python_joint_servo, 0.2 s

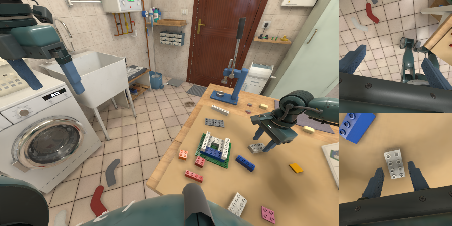R joints 99 57 -114 98 -87 73 -69, 469 -308 58, 1 0 -100, 94 34 1, 48. L joints -6 121 32 113 128 -98 36, 333 328 336, 0 0 -100, 0 -100 0, 110. Torso joints 372. Base. Camera 112 14 488, 74 12 -66, 16 -99 0
right.servo_j([1.734, 0.993, -1.984, 1.718, -1.526, 1.279, -1.213])
right.gripper.move(0.048)
left.servo_j([-0.107, 2.109, 0.556, 1.972, 2.232, -1.702, 0.631])
left.gripper.move(0.110)
torso.move(0.372)
base.move(0.000, 0.000, 0.000)

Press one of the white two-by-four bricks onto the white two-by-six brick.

right.servo_j([1.701, 0.984, -1.991, 1.706, -1.545, 1.246, -1.210])
